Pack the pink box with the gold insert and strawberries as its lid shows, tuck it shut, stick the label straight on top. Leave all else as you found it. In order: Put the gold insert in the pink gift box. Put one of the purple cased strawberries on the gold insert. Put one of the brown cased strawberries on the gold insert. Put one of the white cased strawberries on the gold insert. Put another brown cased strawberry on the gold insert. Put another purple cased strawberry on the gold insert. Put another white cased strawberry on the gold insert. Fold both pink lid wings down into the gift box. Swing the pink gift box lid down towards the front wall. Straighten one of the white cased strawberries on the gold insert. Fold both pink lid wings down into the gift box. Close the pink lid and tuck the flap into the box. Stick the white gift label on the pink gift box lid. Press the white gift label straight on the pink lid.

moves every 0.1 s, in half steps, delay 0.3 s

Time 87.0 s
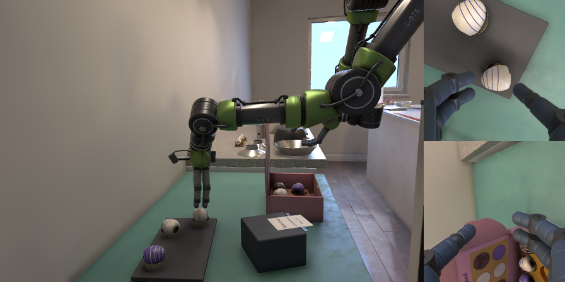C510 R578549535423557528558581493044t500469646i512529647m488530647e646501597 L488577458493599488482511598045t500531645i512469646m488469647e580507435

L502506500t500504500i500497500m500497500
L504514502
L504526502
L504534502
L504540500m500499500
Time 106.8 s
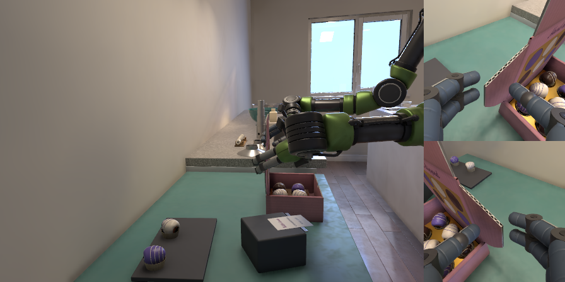C510 R551554533428550451444500583031t500476645i512524646m488523646e658514537 L534554456454550573585500553030t500524646i512477647m488477646e631514410

Rt500504500i500496500m500496500 Lt500495500i500506500
Rt500504500i500496500m500496500 Lt500495500i500506500m500505500
Rt500504500i500496500m500496500 Lt500495500i500506500m500505500
Rt500504500i500496500m500496500 Lt500495500i500506500m500505500
Rt500504500i500496500m500496500 Lt500495500i500506500m500502500
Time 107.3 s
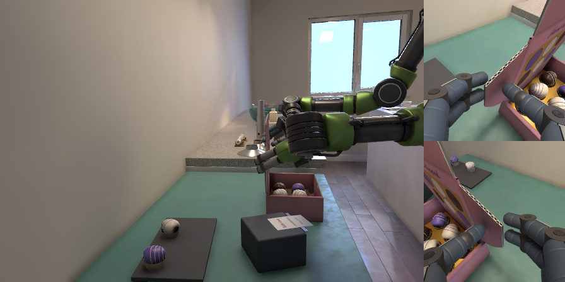C510 R551554533428550451444500583018t500482645i512518646m488517646e658514537 L534554456454550573585500553014t500516646i512486647m488484647e631514410

Rt500504500i500496500m500495500 Lt500499500i500506500m500500499
Rt500504500i500496500m500500501 Lt500496498i500503498m500504498
Rt500499500i500496500m500501500 Lt500489495i500508496m500511496
Rt500499500i500495500 Lt500481491i500512493m500517494
Ri500495500 Lt500480490i500513493m500518493
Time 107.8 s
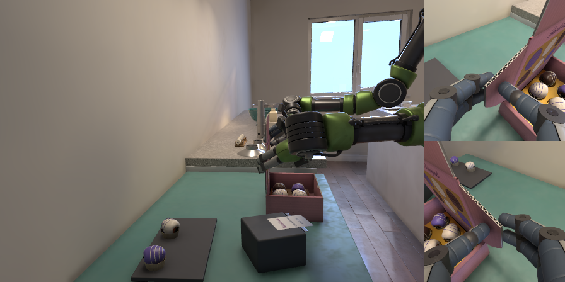C510 R551554533428550451444500583010t500487646i512512646m488515647e658514537 L535554457454550573585500553006t500513645i512494646m488485647e631514410

Ri500495500
Ri500498500m500499499 Li500513494m500515494
Rt500508497i500495498m500493498
Rt500515493i500490494m500487495 Lt500483491
Rt500520490i500486492m500483493
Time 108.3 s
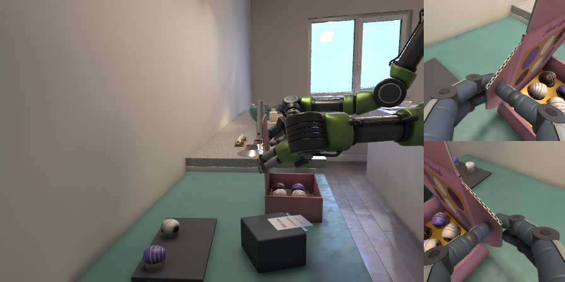C510 R551554533428550451444500583009t500486645i512507647m488516647e658514537 L535554457454550573585500553000t500510644i512496645m488489646e631514410

Rt500517491
hold
R508498500500502500500t500516492i500488494m500487495 L508498498500498500500
R518498495500506500500 L520498497500494500500
R527498489500510500500 L532498498500490500500
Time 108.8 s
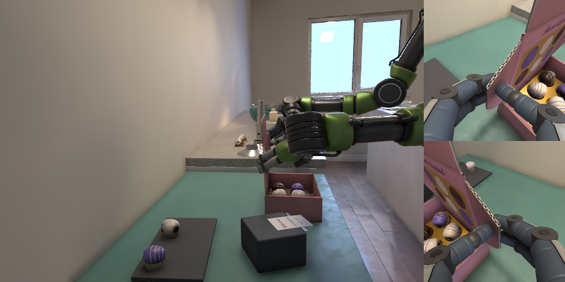C510 R551554533428550451444500583000t500491643i512504645m488511645e658514537 L534554457454550573585500553000t500509644i512496645m488489646e631514410

R535496482500512500500 L542498502502486500500
R539496474500518500500 L546498508502482502500
R536498466500524500500 L547498516502478500500
R532500458500530500500 L545500524500470500500t500485493i500514493
R528500453500536500500t500512494i500486493m500486493 L544500532500464500500
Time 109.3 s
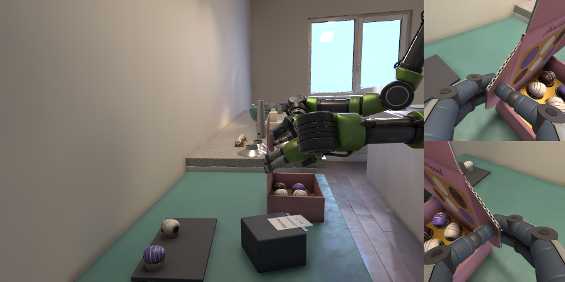C510 R555554531425550456449500586000t500492643i512505645m488511646e666517533 L540554456449550570581500559000t500508643i512496645m488489646e640518410

R522500449500540500500 L540500538500460500500t500487494i500517491
R515500447500544502500i500483492m500489495 L536500542500458500500m500510496
R507500448500544502500m500491497 L530500545500456500500
R499500446500546502500 L522500549500454502500
R496500454500538500500m500494498 L516500541502462502500t500485492i500520490m500506497
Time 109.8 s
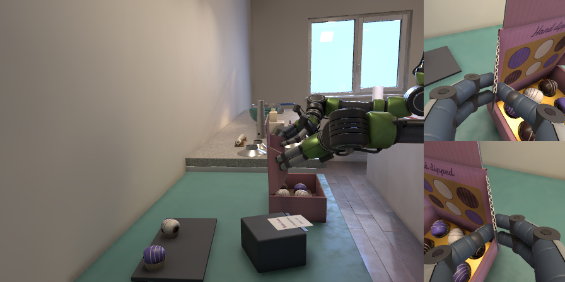C510 R561554522416550480477500597000t500493643i512507645m488507644e683522523 L548554462432551553561500579000t500508644i512493646m488494644e660522412

L511500529i500519491
R499500484t500514493i500482492m500496498 L507500516500492500500i500518492m500505498
Ri500483492
hold
Ri500480491 Li500520491m500505498
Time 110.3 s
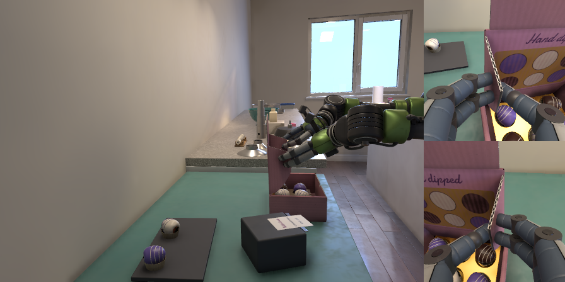C510 R560554517413550498497500600000t500491643i512509646m488506644e693522519 L550554467422550537543500590000t500508644i512490646m488494644e670522411

R506502494i500478490 L506502506
R516510491500494500500 L518508505500502500500
R528518491500490500500i500480491 L530516503500500500500
R539528488i500482493m500496499 L542526500
R545534488 L548532500
R545540488 L548536498498502498500
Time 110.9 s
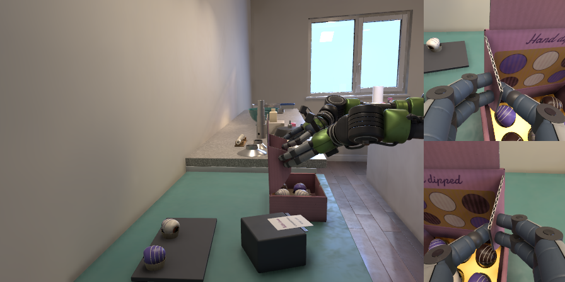C510 R562554516413549497496500600000t500491644i512509646m488506644e694522519 L551554467421549536542500591000t500508644i512491646m488494645e672522411

R544544492 L544540494
R540546498i500479491 L539542488
R536546504i500477489 L533542486i500522490m500504498
R524534505 L523532489i500523489
R514522501t500515492i500480491
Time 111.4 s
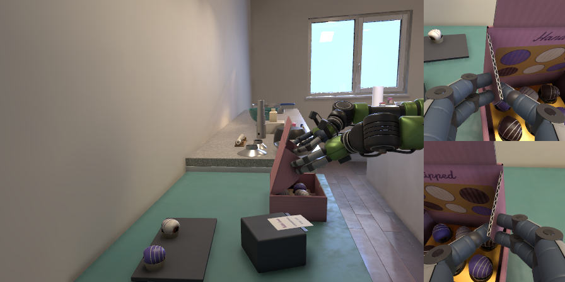C510 R571561515413549495494500600000t500492644i512509646m488506644e701522517 L560561465420549535541500591000t500508644i512491645m488494645e680522409

hold
hold
hold
Rt500513493i500485494m500497498 L502500504t500488494i500516493m500504498
Rt500510495i500488496m500499499 L504498504t500496498i500506498m500501499
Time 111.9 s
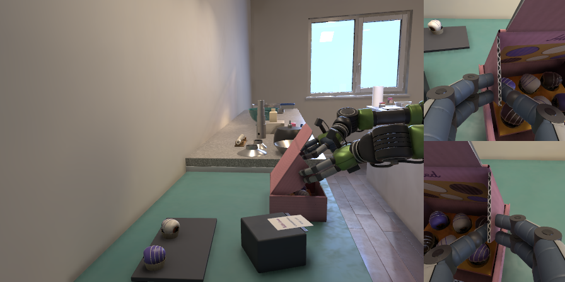C510 R573565516413549495494500600000t500492644i512507645m488507645e703522517 L563564464421549536541500591000t500508644i512493645m488494645e682521408

Rt500508497i500489497m500501500 L508494502t500501500i500499500m500499500
Rt500506497i500490497m500502500 L516488497t500502500i500498500m500498500
Rt500505498i500491497m500502501 L534480490t500503500i500498500m500497500
Rt500503498m500498499 L551470484498502500500t500504500i500498499m500496500
Ri500492497m500498499 L561464487490506504500t500513501i500487500m500485501
Rt500503499 L560460497480510507500t500516501i500481500m500479501
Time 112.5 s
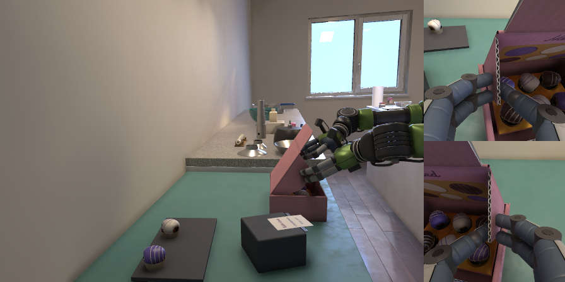C510 R574565516413549495494500600000t500491644i512508645m488509645e703522517 L565563463421550536542500591004t500511644i512489646m488491645e685521408

Rt500503499i500491497 L549460514469514512500i500485501m500485501
L539460524463516514500t500508500i500493501
Ri500492497m500501500 L532462531459518516500m500499500
L530462533457518516500
Ri500493498 L530464535457518514500
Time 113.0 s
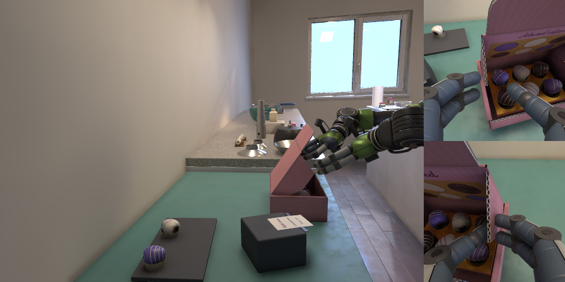C510 R574565516413550494494500600000t500490644i512507645m488508644e703522517 L575556463421551534547513588037t500527645i512472646m488472646e694519404

L530462535457518514500
L528462535457518514500
L524462535457520514500
L518462535457520514500
L514462535457520514500
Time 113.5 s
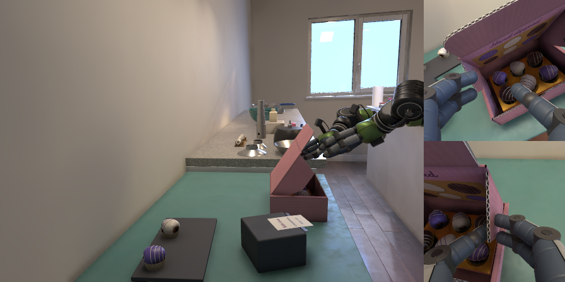C510 R574565516413550494494500600001t500490644i512507646m488509644e703522517 L582547471420552528555546570040t500529645i512472646m488472646e691519399

L510462538457518514500
L506460538459518514500
L500460540459518514500
L496462540457520514500
L492462540457520514500
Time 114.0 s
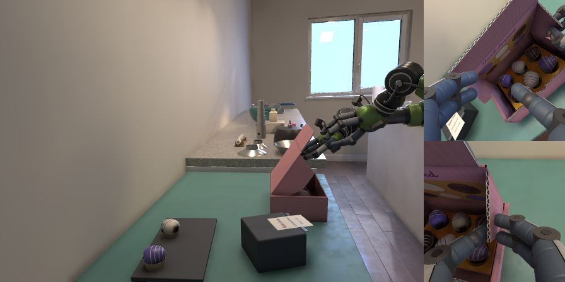C510 R574565516413550494494500600001t500490644i512507646m488509644e703522517 L585540479418552523556570543040t500529645i512472646m488472646e681521401

L490462541457520514500
L488460541457518512500
L488462539459516512500
L490468533464514510500
L493476526472512507500
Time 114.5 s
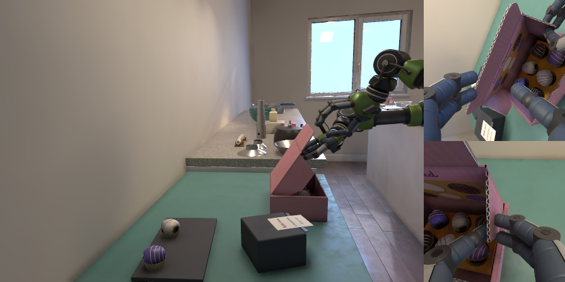C510 R574565516413550494494500600001t500490644i512507646m488509644e703522517 L583533486416550519553584514040t500529645i512472646m488472646e669522412

L497484514
hold
hold
hold
hold
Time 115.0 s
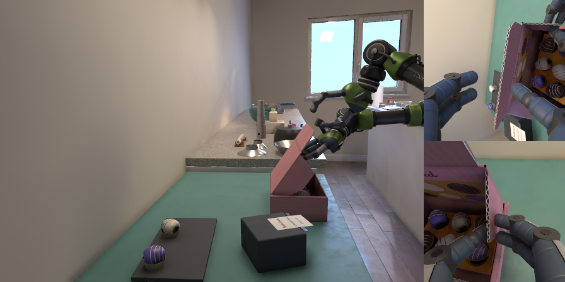C510 R574565516413550494494500600001t500490644i512507646m488509644e703522517 L581527492414549516548587491040t500529645i512472646m488472646e664522420

hold
L500500498500500502500
L500500496
hold
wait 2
L492510500500500496500t500497500i500504500m500504500
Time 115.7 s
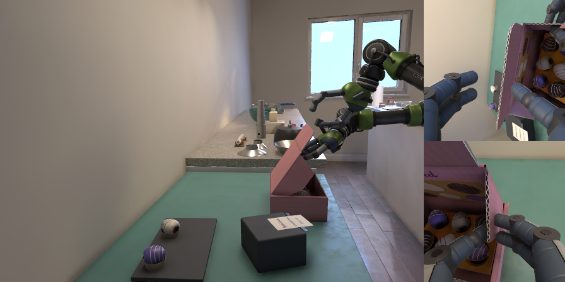C510 R574565516413550494494500600001t500490644i512507646m488509644e703522517 L581527492414548516548587491040t500529645i512472646m488472646e664522420

L482522501498500490500t500496500i500505500
L474532503497500486500t500496500m500504500
L470536503497500486500t500496500i500505500m500504500
L470536503497498486500t500496500i500505500m500504500
L472534503497498488500t500496500m500504500
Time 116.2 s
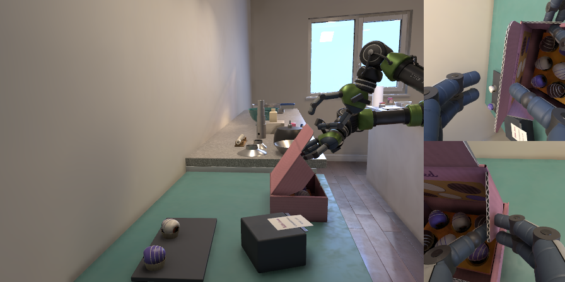C510 R574565516413550494494500600001t500490644i512507646m488509644e703522517 L578531493417553516552585490032t500525645i512476646m488476646e662521422

L482524501t500496500i500505500m500504500
L492512498500500494500t500496500i500505500m500504500
Lt500496500i500505500m500504500
Lt500496500i500505500m500504500
L502500498t500496500i500505500m500504500
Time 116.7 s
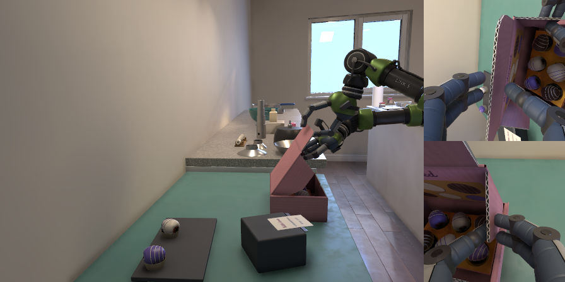C510 R574565516413550494494500600001t500490644i512507646m488509644e703522517 L573537493420559514558581489021t500520645i512483646m488481646e659521425

Lt500496500i500505500m500504500
Lt500496500i500505500m500504500
Lt500496500i500505500m500504500
Lt500496500i500505500m500504500
Lt500496500i500502500m500504500
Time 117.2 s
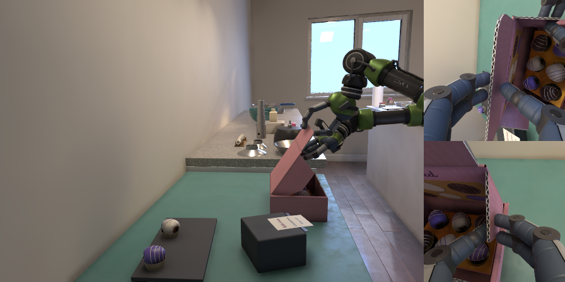C510 R574565516413550494494500600001t500490644i512507646m488509644e703522517 L573537493421559514558581490009t500514645i512490647m488487646e658521425

Lt500496500i500500499m500504500
Lt500501500m500504500
Lm500505500
Lt500493497i500506498m500504498
Lt500483492i500513495m500511495
Lt500475486i500519491m500517490
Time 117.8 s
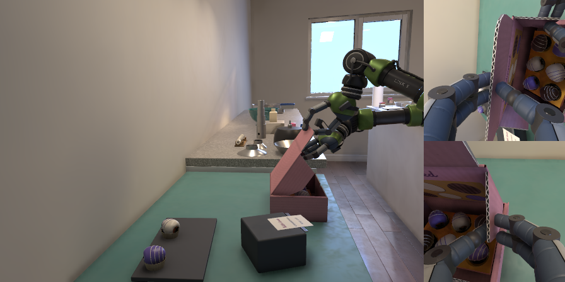C510 R574565516413550494494500600001t500490644i512507646m488509644e703522517 L573537493421559514558581490002t500511645i512491646m488492647e658521425

Lt500476486i500519490m500518490
Rt500502499i500496498 L502498498500500504500i500519490
R502500498t500501500i500499500 L502498498503500514500t500478487
R502498498t500499500i500501500m500501500 L504500498505500524500
R506494498t500498500i500502500m500503500 L504500498505500530500
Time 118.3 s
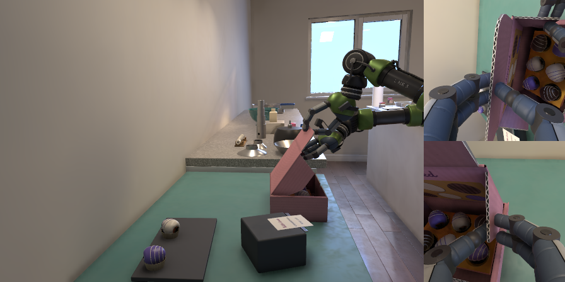C510 R573565516413550494494500600001t500490644i512507646m488509644e703522517 L573537493421559514558581490000t500507644i512493646m488493646e659521425

R516490497t500496500i500503500m500504500 L504502498506500532500
R536480498t500494500i500507500m500507501 L504502498506500534500
R548470504498498498500t500492500i500511500m500508501 L506504498506500534500
R545460520496498490500t500493501m500507502 L510506498506500534500t500479489i500520490m500519490
R526452539493496480500t500495501m500505502 L512510497506500534500
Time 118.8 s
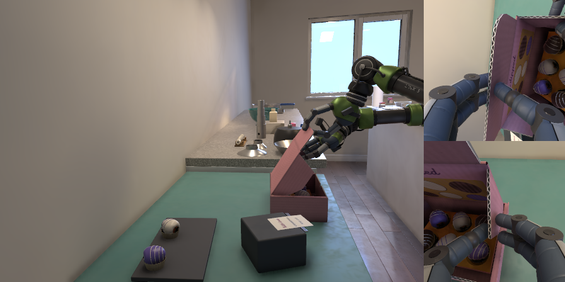C510 R577563516414550494493500600011t500485644i512513646m488514645e705522516 L573537493410540516540592493000t500507643i512493646m488493646e664522419

R493450560488496469500i500503501m500503501 L512514497506500532500
R463452572486494463500m500502500 L510516498508500532500t500480489i500522488m500520489
R439460571486496457500 L510516498508500532500
R421468560486496455500m500501500 L510516496506502534500
R400478541488498455500 L512518495506502534500
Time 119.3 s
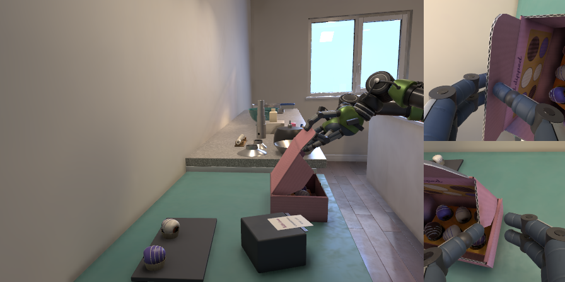C510 R578554526424564487491509599025t500479645i512521647m488520646e701522516 L574539493403518517518598497000t500506643i512492647m488492647e669522412

R387490519490498454500 L510518496506500534500t500481490m500521488
R377502492490498454500 L510518498506500534500
R384514466492500454500 L508518498506500534500
R405526433494502460500 L508520498506500534500
R431538407498504466500 L506520498506500532500
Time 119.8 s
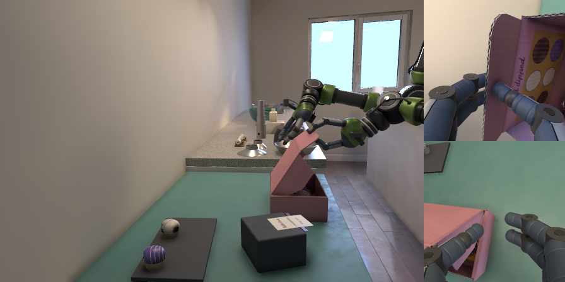C510 R559552532446582480493519598025t500479645i512521647m488521646e668518529 L576541493402497517497600501000t500506643i512492647m488491647e672522407

R459546388501506474500 L506520498506500532500
R476550379503508480500 L504518498506500534500t500482491i500523487
R486552379503508484500 L502520498506500534500
R489550386503506486500 L502520498506500534500
R491540404501504488500 L500520498506500532500
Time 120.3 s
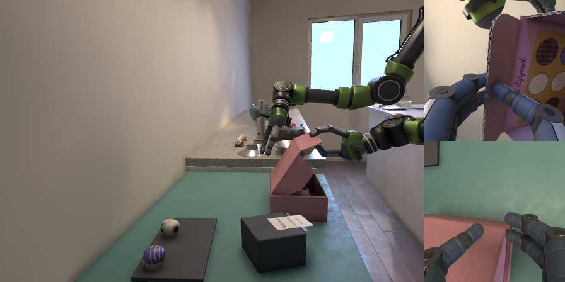C510 R544562512468593480502521598025t500479645i512521647m488521646e648511527 L577545492406471517471596505000t500506643i512492647m488492647e672522407

R493530428502504492500 L500522498505500530500
R498518458 L504528498505500522500
R505510480 L506534498
R508504494 L506540498500500502500
R508502500 L504540498500498494500
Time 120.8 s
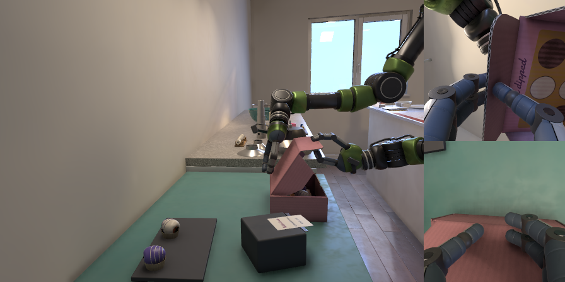C510 R543569496475595483507519598025t500479645i512521647m488521646e644509520 L578548492413453516454588508000t500506643i512492646m488492646e669522412

R506502500 L500542498497498486500
L498536498497498482500
L498526498
R502500500
hold
